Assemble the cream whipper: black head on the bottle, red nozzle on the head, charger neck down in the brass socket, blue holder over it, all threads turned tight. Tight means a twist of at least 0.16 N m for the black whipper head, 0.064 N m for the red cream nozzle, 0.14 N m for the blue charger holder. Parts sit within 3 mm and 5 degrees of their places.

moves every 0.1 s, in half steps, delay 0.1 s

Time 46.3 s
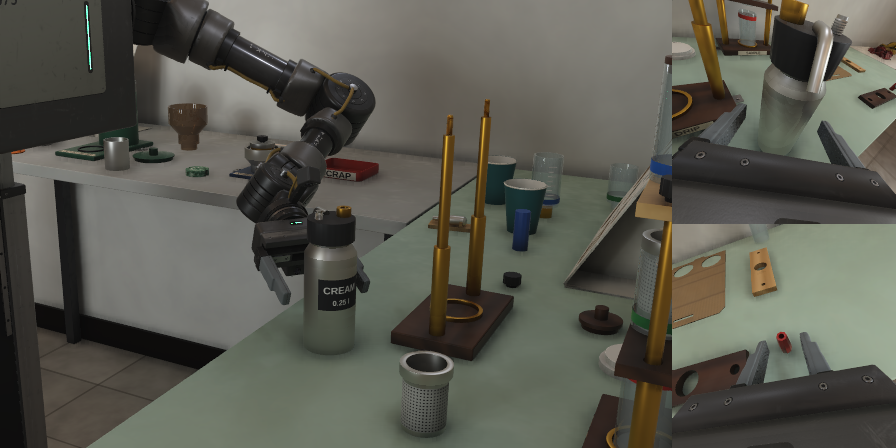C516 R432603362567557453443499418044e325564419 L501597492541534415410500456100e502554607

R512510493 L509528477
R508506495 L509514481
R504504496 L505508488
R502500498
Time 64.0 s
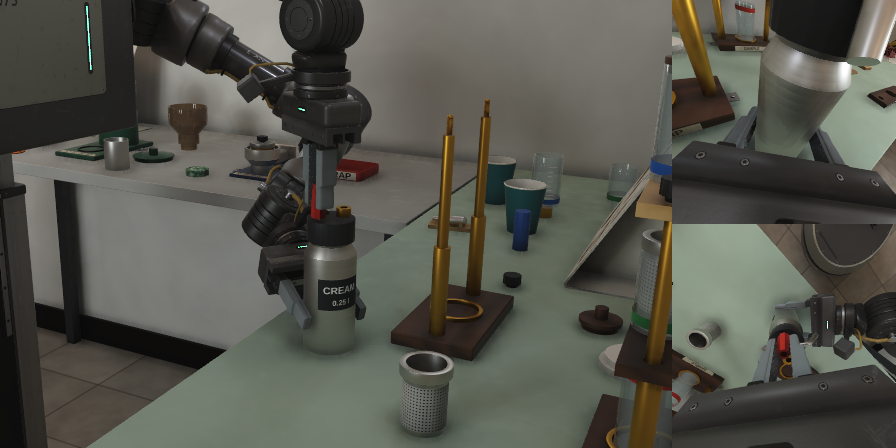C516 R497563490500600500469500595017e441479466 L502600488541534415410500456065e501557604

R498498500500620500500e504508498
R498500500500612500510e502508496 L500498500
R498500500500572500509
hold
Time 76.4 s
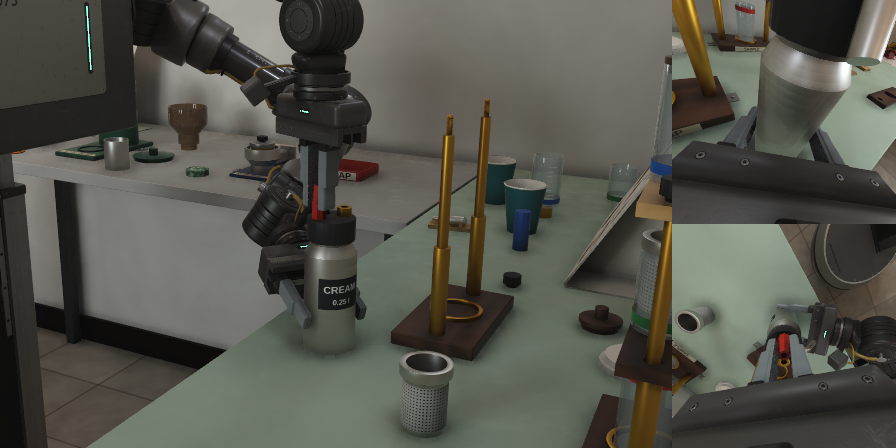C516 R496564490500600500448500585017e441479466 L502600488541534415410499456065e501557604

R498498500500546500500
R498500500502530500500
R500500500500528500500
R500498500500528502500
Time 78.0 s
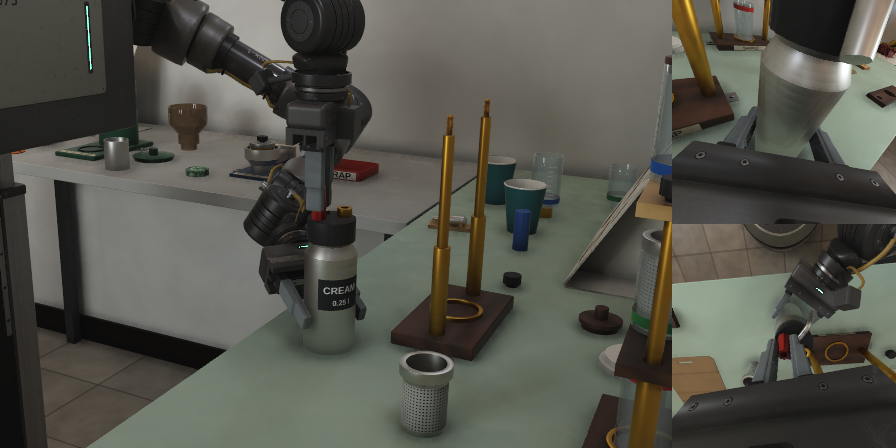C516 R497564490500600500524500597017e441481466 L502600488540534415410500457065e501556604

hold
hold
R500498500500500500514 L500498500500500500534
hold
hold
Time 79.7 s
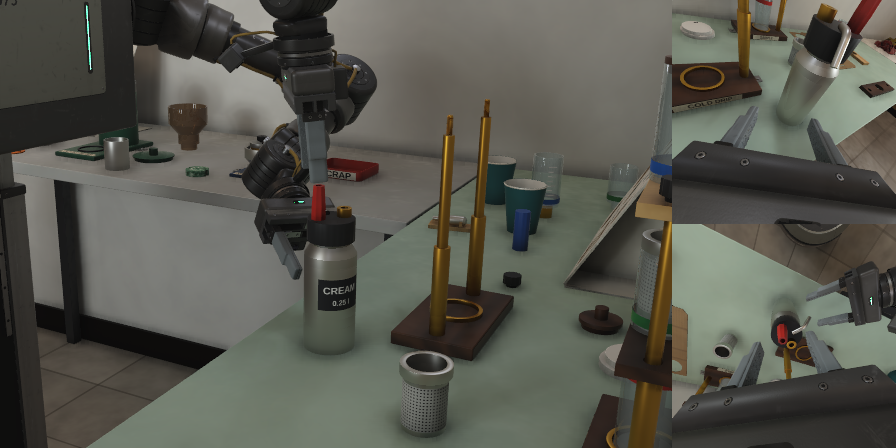C516 R494553490514599506460500592081e433470456 L502591519537550422413488451048e506540628

R484494499494412474500 L554482613522488531500e505370580
R484494499492414470500 L558482612524486532500
R484498499488416469500 L560484614524484532500
R484500497484416469500 L562484612524484530500
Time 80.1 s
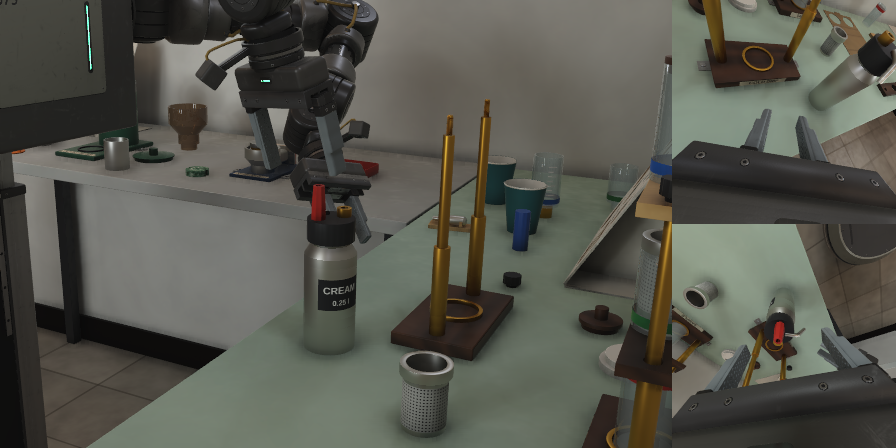C516 R491553490529595513416519550100e425467446 L513587542531569434422478441035e504517645

R486502495482416469500 L564486614526482528500
R488506497480418467500e467496462 L564484614526482528500e473444548
R490510497476420466500 L566486612526480528500e476450536
R492512495471420462500 L566486612526480526500
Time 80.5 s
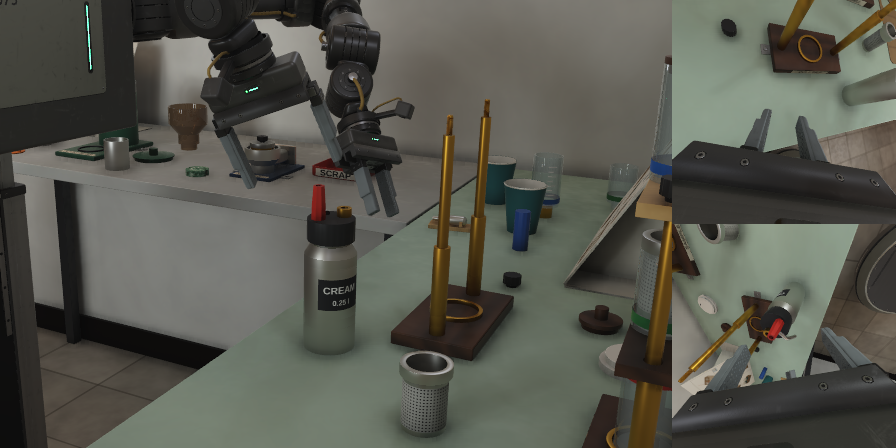C516 R489554490541589518409542499100e419466438 L524584562524582448433475430035e498505656

R494514494469422462500 L566486614528478524500
R498514494467424460500 L566486614528478524500
R500516496463426460500e486520469 L568490612528478524500
R502516496461430458500e488522471 L568494612528478522500
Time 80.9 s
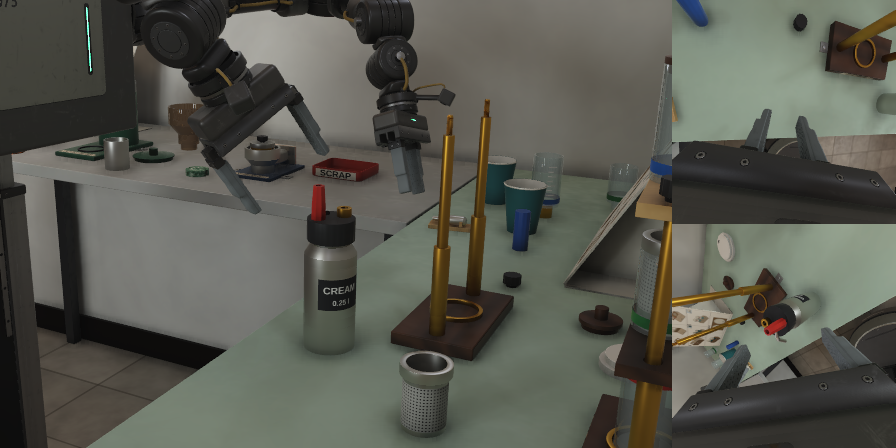C516 R488557489553581524440557443100e414470431 L537582586515593467449479417035e496501659

R504516496459432457500e488526471 L566496612529478520500
R504518496457432455500e488536469 L566502614529476518500
R504516496453434455500e488542467 L563510608529476516500
R504518496451438453500e485564457 L559520598527478514500
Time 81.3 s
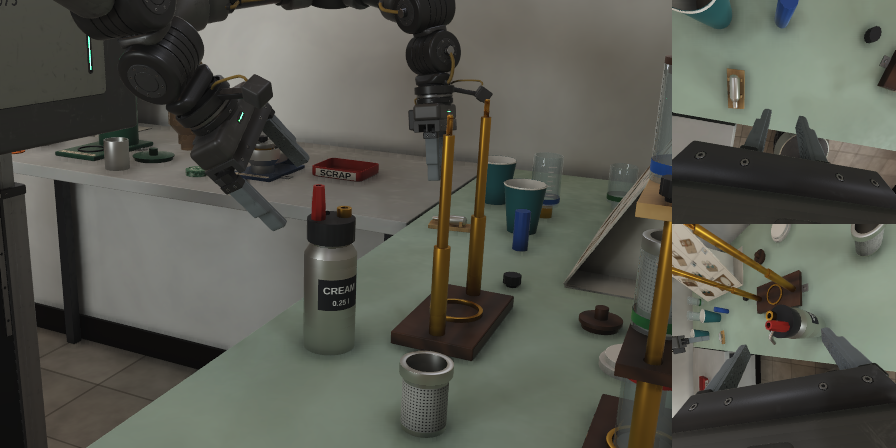C516 R489560488566569530501540408100e412477425 L552583611504599490467491406035e499497653

R504516498449440453500e483570455 L547532577523484511500
R502516496451446455500e484560465 L532538554516488507500
R500512496464460464500e486542477 L518532529510492503500
R496510498476476477500e489532483 L509522515
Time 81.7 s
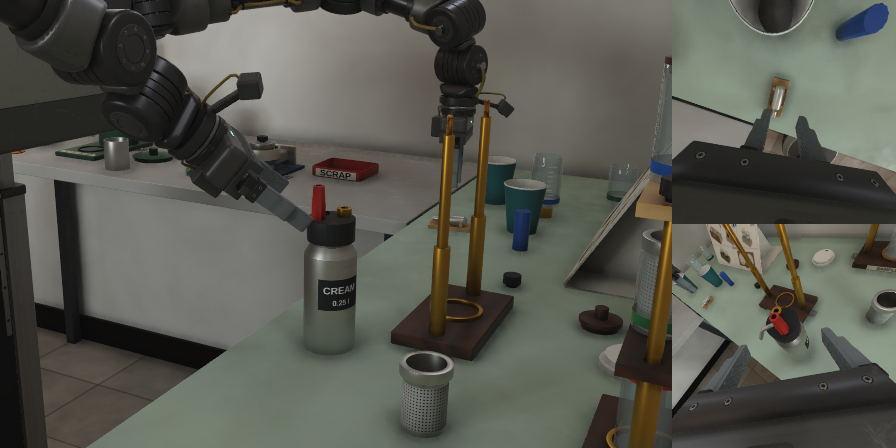C516 R489564487573560534537508407100e409488417 L557590621499600499474499403035e504500644

R498506500487488489500 L504512506
R498502500494494494500
R500500500 L500500500
hold
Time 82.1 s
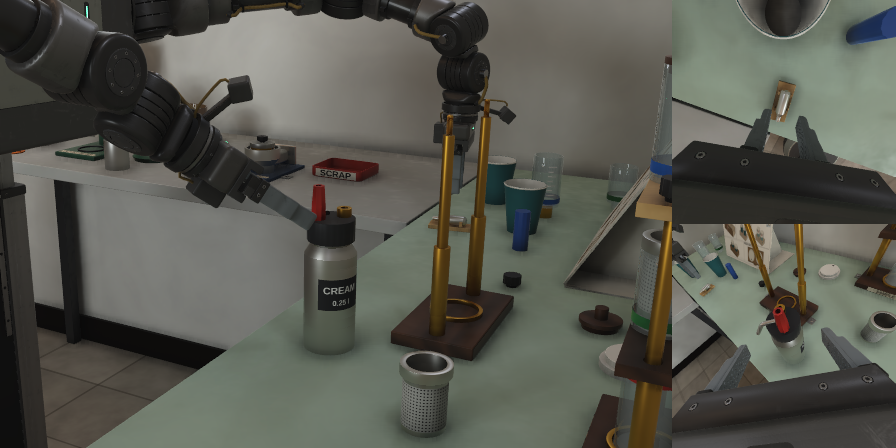C516 R489564487574558535542500409100e408491416 L558591621500600500474500403035e505501643

hold
R500504500 L500500502
R506518502504500494500 L500508502
R512538505507500487500 L500518500500502500500
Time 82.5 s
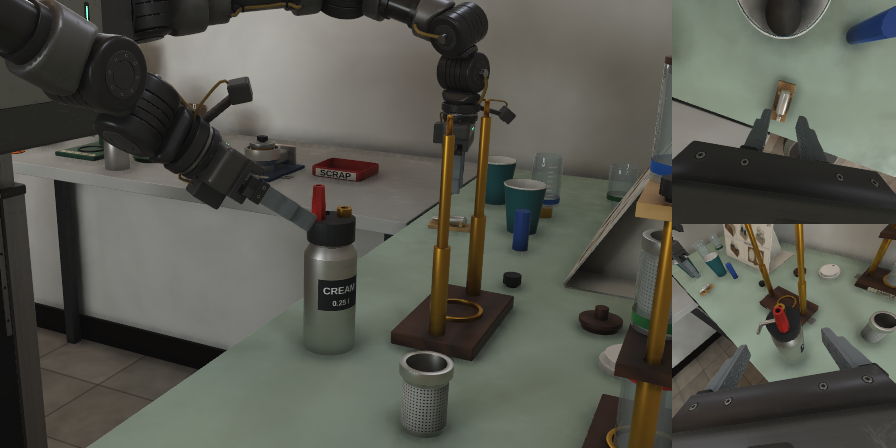C516 R489566487575556535543500410100e408494415 L558592622500600500474499403035e505501643

R521562509509500481500 L502526500500504500500
R525576510511500477500e504632494 L502532500500504500500e504526498
R527580510510500475500e502634504 L500534500502504500500
R525574512511500477500 L500534502
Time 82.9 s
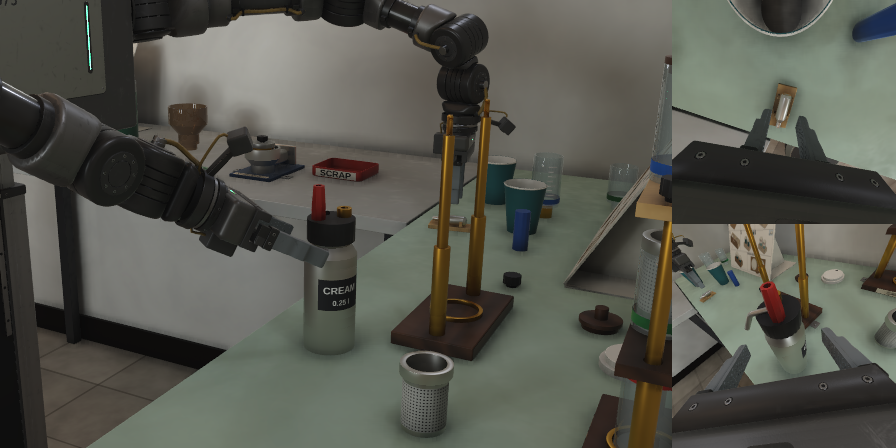C516 R494580489582542539543500410100e409518414 L558598622499600500472500404035e505505642

R523566513507500484500 L502528500500502500500
R521560511 L500526502
R521552511502500496500 L500522500
R521546511 L500520500
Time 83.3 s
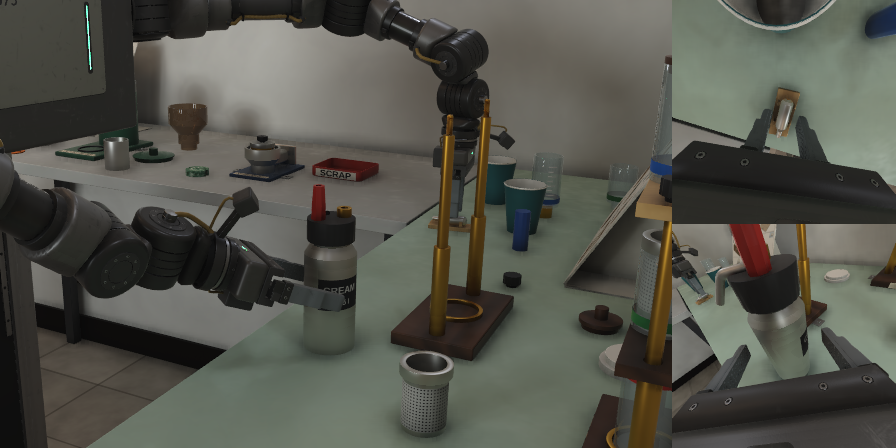C516 R500594492585535540543500410100e411535419 L558605622499600500471500404035e506509641

R521536511 L500516500
R523526509 L500514500
R516516507 L498510500
R513510507 L498506500
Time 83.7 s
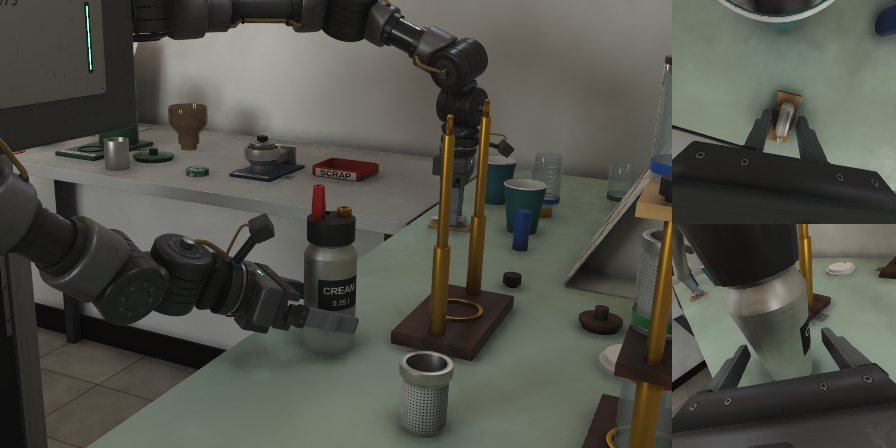C516 R504599494585534540543500410100e414540423 L558607622499600500471500404035e506511640

L500502500
hold
hold
R500500500500500500460 L500498500500500500465
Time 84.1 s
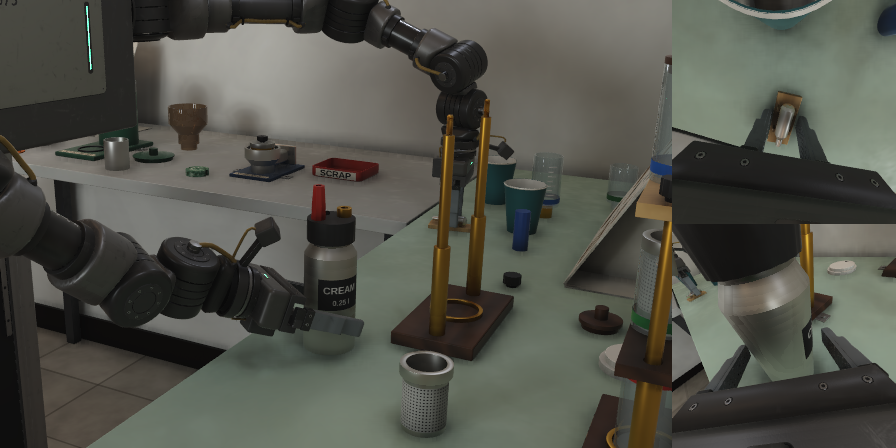C516 R504600494585534540543500410100e414540424 L558608622499600500471500404035e506511640

R500500500500500500460e504494502
R500500500500500500460
R500498500500500500460
R498500500500500500460
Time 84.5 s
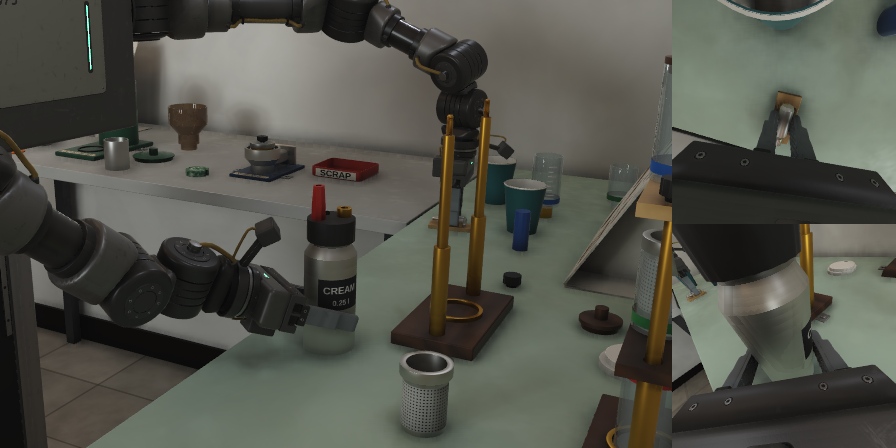C516 R504600494585534540543500409065e415540424 L558607622499600500471500404016e506511640

R498500500500500500490
R498500500500500500490
R498500500500500500490 L498500500
hold
hold
R500500500
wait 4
L500502498
hold
hold
L500488498498502500500
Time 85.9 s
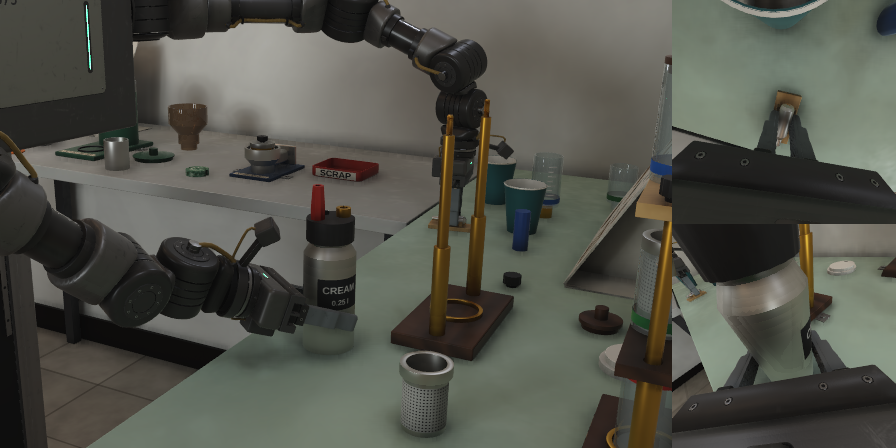C516 R504600494585534540543500410065e415540424 L558607622499600500471500404016e506511640

L497472490494504498500
L492450464484514497500
L484436435472522496500
L480436405462530495500
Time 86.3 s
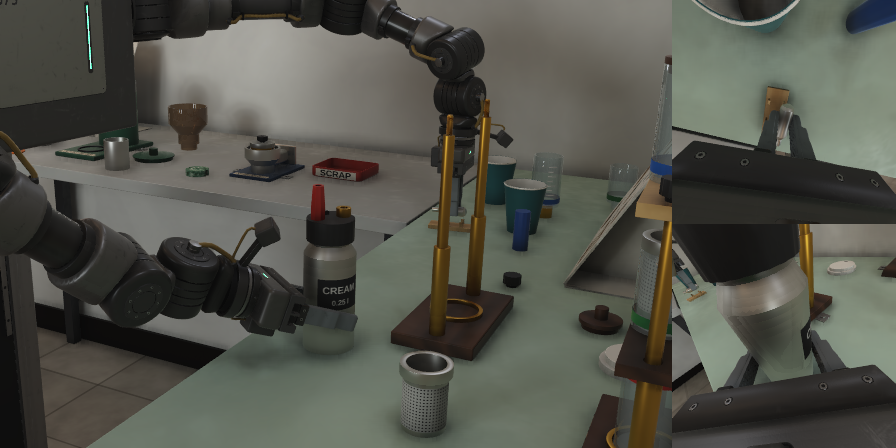C516 R504600494585534540543500410065e415540424 L556598615501599489462490408016e504506646

L477442389455534493500
L474448381453534489500
L474450377453534485500
L472452376453534481500
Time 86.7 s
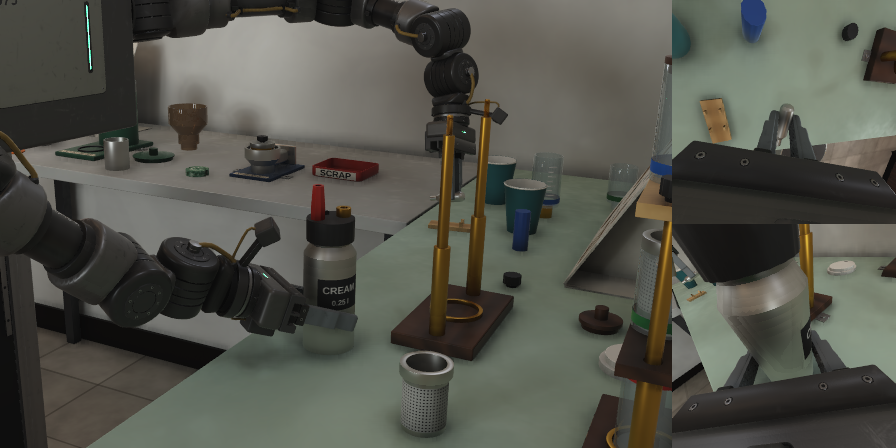C516 R504600494585534540543500410065e415540424 L551586587503589455437466430016e500506653

L472450376453532479500e489510523
L474452379452530477500
L474448377452528475500
L474448379452526473500
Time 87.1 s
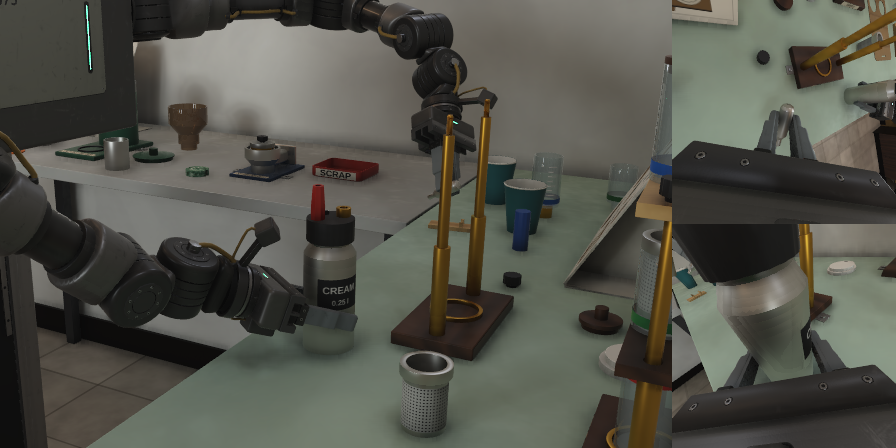C516 R504600494585534540543500410065e415540424 L546577565503572431420460454016e499509656

L474446379452524471500
L474444381452520469500
L472442384454518467500
L472442386454514465500e516534467
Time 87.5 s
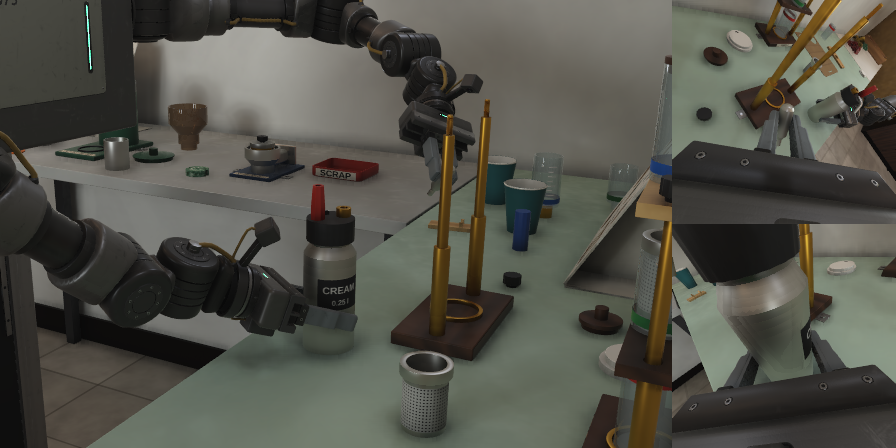C516 R504600494585534540543500409065e415540424 L541565541504545411407469480016e500516653

L470440386451512463500
L469442392453508463500
L463444398456506465500
L462460414464504472500
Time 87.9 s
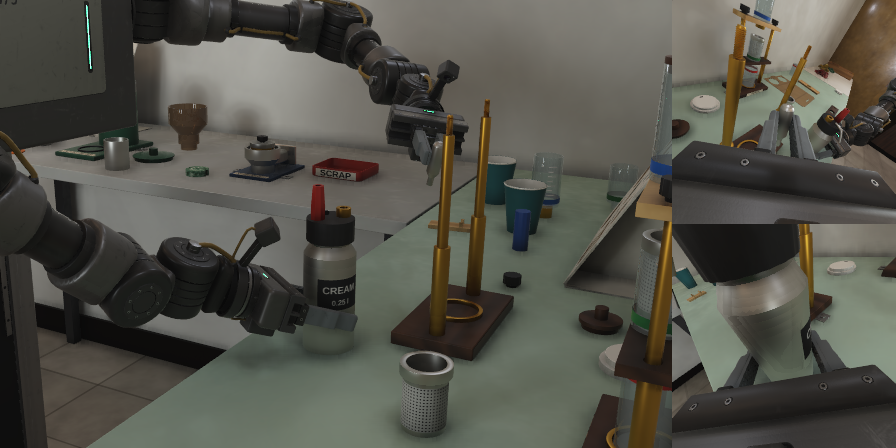C516 R504600494585534540543500409065e415540424 L533552516504510401400493495016e504524643

L463476432475502480500
L473488456485500489500
L482496475494500494500
L491500489
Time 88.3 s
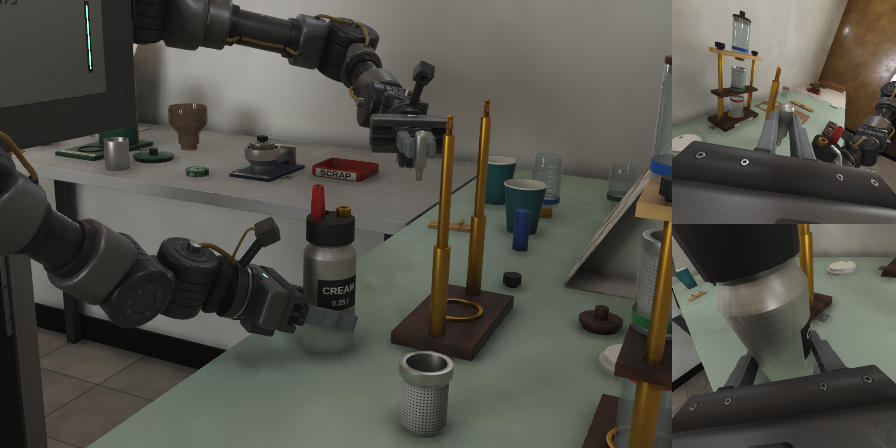C516 R504600494585534540543500410065e415540424 L528550508505501400400500495016e506530635

L496500494
hold
hold
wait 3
L486500493e504494494
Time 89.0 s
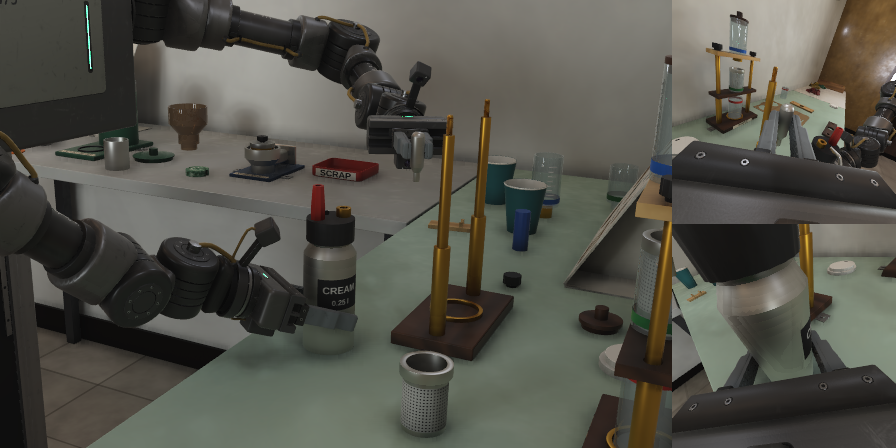C516 R504600494585534540543500410065e415540424 L528550507504501400400500496016e506530635

L469500482
L452500471
L444500466
L441500464
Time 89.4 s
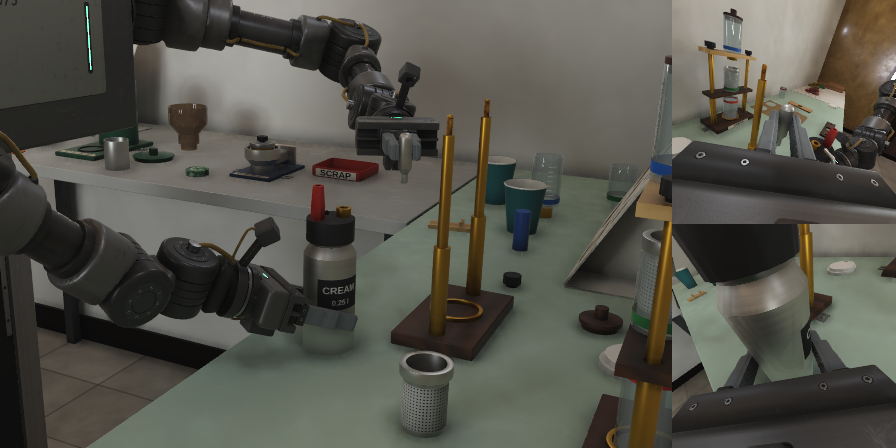C516 R504600494585534540543500410065e415540424 L519550502504501400400500496016e507531631

L446500466
L450500469
L456502475
L464506478
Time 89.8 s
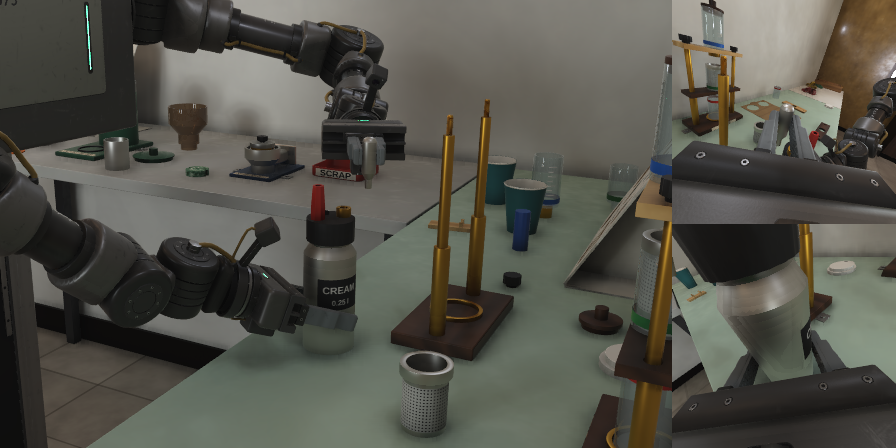C516 R504600494585534540543500410065e415540424 L509550496505501400400500495016e508534626

L471510484
L481516489
L490518495
L498514498
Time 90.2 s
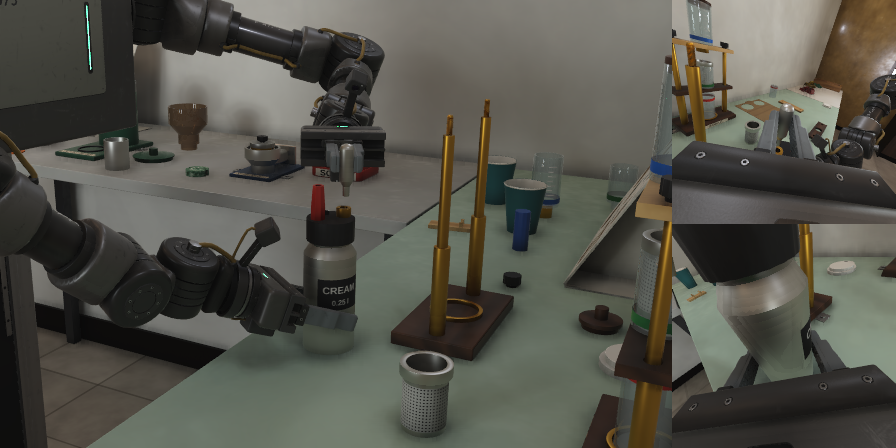C516 R504600494585534540543500410065e415540424 L504552493504501400400500496016e508537623

L500510500
L500506500
hold
hold
